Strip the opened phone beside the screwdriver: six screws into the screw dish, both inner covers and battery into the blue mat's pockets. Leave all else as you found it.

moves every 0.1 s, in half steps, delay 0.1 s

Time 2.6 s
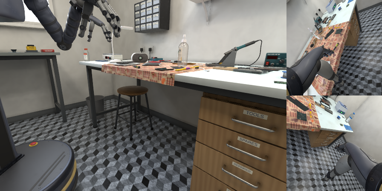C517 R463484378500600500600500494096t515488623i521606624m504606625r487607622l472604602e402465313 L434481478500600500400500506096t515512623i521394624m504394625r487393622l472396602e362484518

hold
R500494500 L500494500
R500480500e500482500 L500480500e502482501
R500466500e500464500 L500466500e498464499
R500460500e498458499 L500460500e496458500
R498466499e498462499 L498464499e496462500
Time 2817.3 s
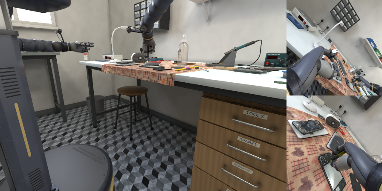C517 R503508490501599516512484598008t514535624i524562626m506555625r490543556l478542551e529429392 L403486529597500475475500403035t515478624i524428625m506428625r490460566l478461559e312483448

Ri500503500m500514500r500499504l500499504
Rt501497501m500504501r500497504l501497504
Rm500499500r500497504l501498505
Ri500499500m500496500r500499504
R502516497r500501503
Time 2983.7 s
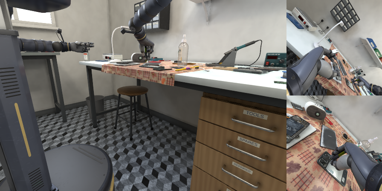C517 R502508490507599515549484586002t515540624i524558625m506556624r490543556l478542551e527436397 L403486529597500475475500403035t515478624i524428625m506428625r490460566l478461559e312483448

R505516496499466502500
R505516496499468502500
R504516498497472501500
R504514500497476501500
R503514499497480501500
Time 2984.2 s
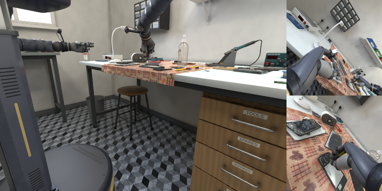C517 R503508490503599516521484596002t515539624i524558625m506556624r490543556l478542551e528431393 L403486529597500475475500403035t515478624i524428625m506428625r490460566l478461559e312483448

R503512499497482501500
R503510499499486502500
R503510499499490502500
hold
R501510498498498499500
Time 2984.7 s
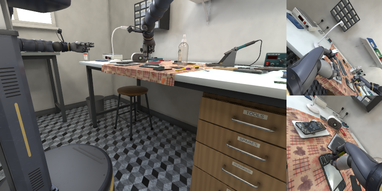C517 R503508490500599516506484599002t516539624i524558625m506555624r490543556l478542551e529427393 L403486529597500475475500403035t515478624i524428625m506428625r490460566l478461559e312483448

Rt499516493i498489496m500496498
hold
hold
hold
Rt503517494i498491497m500493497
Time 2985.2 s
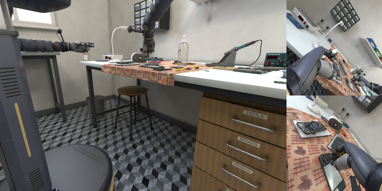C517 R503508490500599516505484599002t514540624i524557625m506556624r490543556l478542551e529427393 L403486529597500475475500403035t515478624i524428625m506428625r490460566l478461559e312483448

hold
hold
hold
Rt502514494i498492497m500494497
Rt502510496i498494498m500496498
Rt501504499i499498499m500498499
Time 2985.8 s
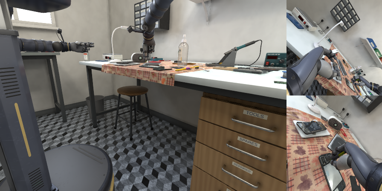C517 R503508490500599516505484599002t515540624i524557625m506556625r490543556l478542551e529427393 L403486529597500475475500403035t515478624i524428625m506428625r490460566l478461559e312483448

R503508499t500499500i500501500m500501500
Rt500498500i500502500m500502500
R501508498499502502500t500497500i500503500m500504500
R499508497499518502500t500496500i500504500m500505500
R498508499498538499500t500491500i500507499m500509500r500498504l500498504e493530503
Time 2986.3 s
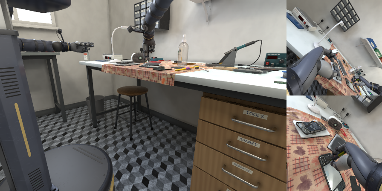C517 R503508491500599516506484599008t514537624i524560626m505559625r490543556l478542551e529427393 L403486529597500475475500403035t515478624i524428625m506428625r490460566l478461559e312483448

R497508501498558499500i500505500m501506501r500499504l500499503e489538517
R497508501500572500500i499503500m501503501r500498507l501498506e484544532
R497508501500578500500l501499504
R496508502500580500500r500500503l500500503
R496508502497580501500r500500502l500500502
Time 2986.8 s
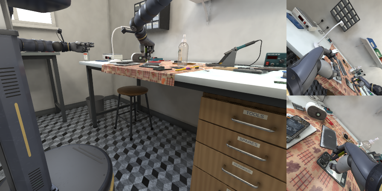C517 R503508491508599514556484581023t514528624i524566625m506566626r490541563l478539557e526437399 L403486529597500475475500403035t515478624i524428625m506428625r490460566l478461559e312483448

R496508502497580501500r500500502e458542576
R496508502498580499500e455536578
R498508503498578499500r500500502l501500501
R498506503498566499500
R499506502498548499500
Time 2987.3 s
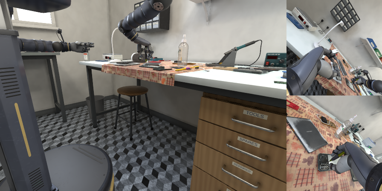C517 R502508491514599505597485521023t514528624i524566625m506566626r490541565l478539559e515448418 L403486529597500476476500403035t515478624i524428625m506428625r490460566l478461559e312483448

R498508499497526501500
R500508500499510502500
R501506498
hold
hold
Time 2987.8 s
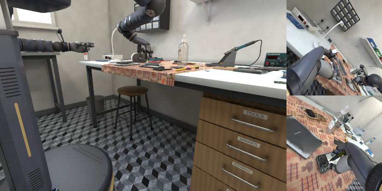C517 R502508492515599501599485498023t514528624i524566625m506566626r490541566l479539559e510451423 L403486529597500475475500403035t515478624i524428625m506428625r490460566l478461559e312483448

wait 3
R500508500
Rt501503500i500496500m500495500
R499506502t501504500i500495500
Ri500495500m500494500
Rt500503500i500495500m500494500
R501508498t500503500i500495500m500495500
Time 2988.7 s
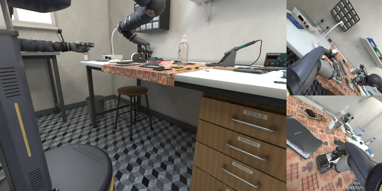C517 R502508492515599501599485498014t515532624i524561625m506560626r490541566l479539559e510451423 L403486529597500475475500403035t515478624i524428625m506428625r490460566l478461559e312483448

Rt500503501i500495500
Rt500503500i500500499m500500499
Rt500504500i500501499
Rt500503499i499496499m500496499r500500499
Rt501509497i499492499m499493498r500500497l500500498
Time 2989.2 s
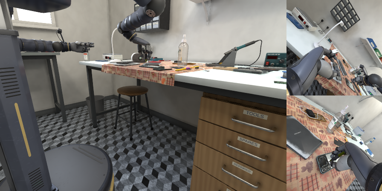C517 R502508492515599501599485498008t515536624i524560625m506558625r490541566l479539559e510451423 L403486529597500475475500403035t515478624i524428625m506428625r490460566l478461559e312483448

Rt501515494i498489497m499490496
Rt501516493i498489496m499491495r500500497l501500497
Rt501516494i498489496m500492496r500500497
R499512497i498489496l501501498
R499516497r500500497l500500498
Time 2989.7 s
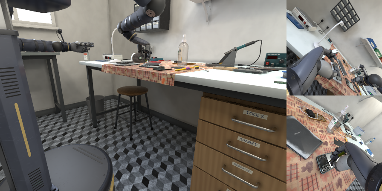C517 R502508492515599501599485498003t515538623i524557626m506554625r490541562l479539556e510451423 L403486529597500475475500403035t515478624i524428625m506428625r490460566l478461559e312483448

R499518497499496502500l500500498
R499518497499490502500
R500516496497486501500r500501497l500501498
R500516496497484501500
R500516496499480502500e515492484
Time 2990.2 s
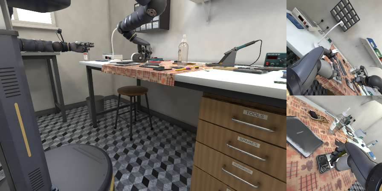C517 R502508492516599503599484506002t516538623i525557625m506554624r490541558l478540553e511451422 L403486529597500475475500403035t515478624i524428625m506428625r490460566l478461559e312483448

R502516494499476502500t501515494m500493497r500501498l500501498e517490480
R502516494499472502500e518490476
R500516496497470501500
R500516496496468502500t499513495m499495498r500501499
R500516496498466503500
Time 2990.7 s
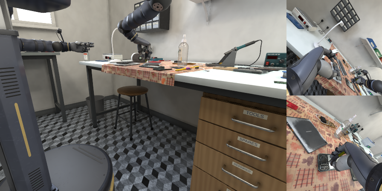C517 R502508491515599506594484530002t517538623i525557626m507553624r490542556l478541551e516447417 L403486529597500475475500403035t515478624i524428625m506428625r490460566l478461559e312483448

R500516496499466502500t498512496
R502516494497466501500
R502516494497464501500m500496498
R502516494499464502500e518482469
R502516494499466502500t498511496m500497498
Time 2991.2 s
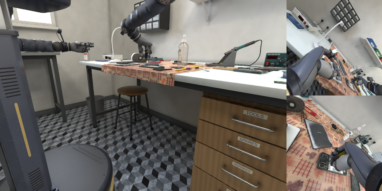C517 R502508491512599511580484558002t517538624i525556626m506553625r490543556l478541551e521443408 L403486529597500475475500403035t515478624i524428625m506428625r490460566l478461559e312483448

R503516495496466502500i497491496
R503516495496466502500i497491497m500497499
R503516495497466501500m500496499
R503516495497466501500t499513495i498489496m500495498
R503516495499466502500t498512496
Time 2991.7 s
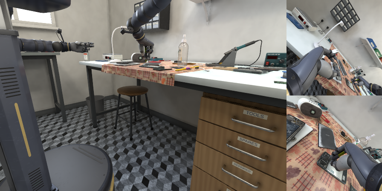C517 R502508491508599514557484581002t516538624i524557626m506553625r490543556l478541551e525438400 L403486529597500475475500403035t515478624i524428625m506428625r490460566l478461559e312483448

R503516495499466502500t498510496m500497498e510480478
R505516496497466501500t498509497i497491497m500497499
R505516496497466501500
R503516495497468501500
R505516496497472501500t498509497m501498499
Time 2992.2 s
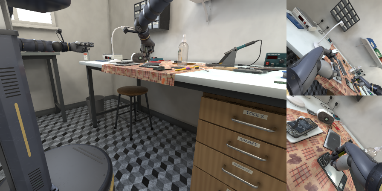C517 R503508491504599516529484594002t516538624i524557626m506553625r490543556l478541551e528433394 L403486529597500475475500403035t515478624i524428625m506428625r490460566l478461559e312483448

R504514498497476501500t498507497
R504514498497480501500t498507498i498492497m500499500
R504512498497482501500
R504512498497486501500
R503510499499490502500
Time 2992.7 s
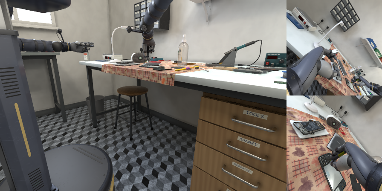C517 R503508491500599516509485598003t515537624i524556626m506554625r490543556l478541551e529428393 L403486529597500475475500403035t515478624i524428625m506428625r490460566l478461559e312483448

R503510499500494500500t498506498i498493497
Rt498505498i498494497
Ri498495498m501500500
Rr500500501l500500501
Rt499509497i498493497m501499499
Rt499512496i498491497m500497499r499500500
Rl501500500
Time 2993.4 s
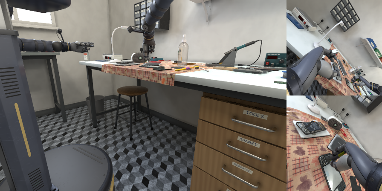C517 R503508491500599516505484599003t515537624i524556626m506553625r490543556l478541551e529427393 L403486529597500475475500403035t515478624i524428625m506428625r490460566l478461559e312483448

R501508498t499513495i498490496m500496498
R501504498t499513496m500497498
R502502501t499510497i498491497
R501498503t499511497
R500494500t499510497i498492497m500497499
R500490500t499508497m500498499
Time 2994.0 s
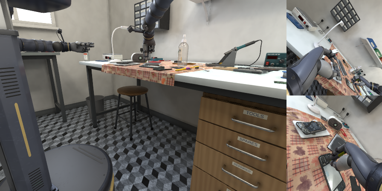C517 R503508491500599515505485599003t515537624i524555626m506554625r489542556l478542551e529427393 L403486529597500475475500403035t515478624i524428625m506428625r490460566l478461559e312483448

Rt499506498i498494497m500498499
Rt501505498i499496498m500497498
Rt501503499i499498499m500498499r500500501l500500501
Rt501505499i499496499
Rt500507497i498495498m500497498
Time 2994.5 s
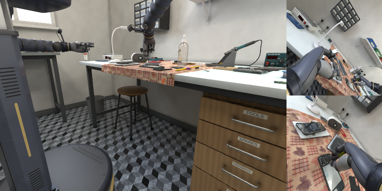C517 R503507491500599515505485599004t515536624i525556625m506554625r489542557l478541552e529426393 L403486529597500475475500403035t515478624i524428625m506428625r490460566l478461559e312483448

Rt500509497i498494498m500496498
Rt500507498r500501499l501500499
Rt500509497i498493498
Rm500496498
Rr500500499
hold
Rt500508498i499494498
Rt499507498m500497499
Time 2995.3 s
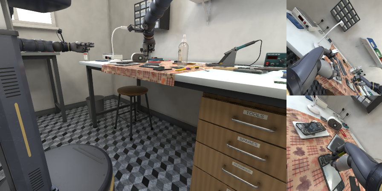C517 R503507491500599515505485599003t515537624i524556626m506554625r490543556l478541551e529426393 L403486529597500475475500403035t515478624i524428625m506428625r490460566l478461559e312483448

R500500500500502500500
R499500502500514500500t499506498i498495498
R499500502500528500500t500505498i498496498m500497498e496520502
R499500502500536500500t500504499m500498499r500500501l500500501
R499498502500538500500
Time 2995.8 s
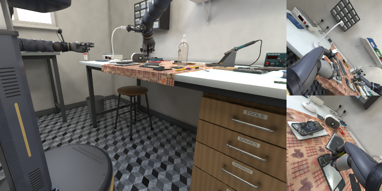C517 R503507491501599515516485598003t515537624i524556626m506554625r490543556l478541551e529428393 L403486529597500475475500403035t515478624i524428625m506428625r490460566l478461559e312483448

R497500501500536500500t499507498i499494498m500497499
R499500502500536500500t500508497m500497498
R499500502500536500500r500500499l500500499
R499500502501536498500t499507498e490514530
R499500502501536498500
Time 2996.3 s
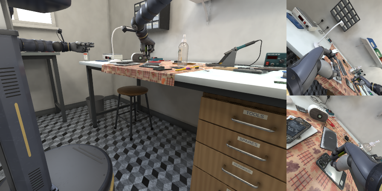C517 R503507491506599514549485586003t515537624i525556625m506554625r490543557l478542552e527435397 L403486529597500475475500403035t515478624i524428625m506428625r490460566l478461559e312483448

R498498503500536500500t500509497i498494498m500496498
R499500502500536500500t501509497m500495498
R499502502498536499500
R499500502498536499500
R497500501500534500500t501508498m500496498
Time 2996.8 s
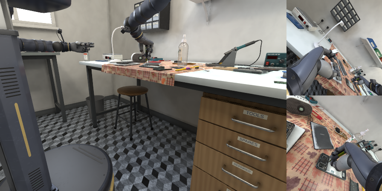C517 R503507492511599511576484564003t515537624i525556626m506554625r490543556l478541551e523440406 L403486529597500475475500403035t515478624i524428625m506428625r490460566l478461559e312483448

R499500502501536498500t500507498
R499500502501536498500i498494498e481512537
R498500503500536500500t500507498i498495498
R501500503500536500500t500506498m500497498
R499500502500536500500l501500501
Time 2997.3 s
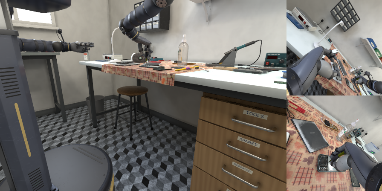C517 R503507492515599507593484534003t515537624i524556626m506554625r490543556l478541551e518445415 L403486529597500475475500403035t515478624i524428625m506428625r490460566l478461559e312483448

R499500502500532500500i499495499m500497499r500500501
R499500502500520500500
Rt500507498i499494498m500496498
Rt499506498r500500499
Rt499505498i499496498m500497498
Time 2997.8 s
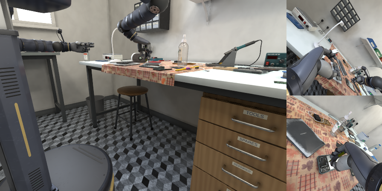C517 R503507493516599504598484512003t515537624i525556626m506554625r490543557l478541552e513448421 L403486529597500475475500403035t515478624i524428625m506428625r490460566l478461559e312483448

Rt499504499m500498499r500500501
Rt499505499l500499501
Rt500508497i498495498m500496498
Rt500509497r500500499l501500500
Rt500508497l500501499
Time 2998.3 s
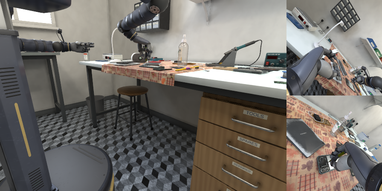C517 R503507492516599504598484512003t515537624i525556625m506554625r490543558l478541553e513448421 L403486529597500475475500403035t515478624i524428625m506428625r490460566l478461559e312483448

Rt500508498i498494498
Rt500510497i498493498m500495497
Rr500501499l500500499
hold
Rt499508497i499494498m500496498
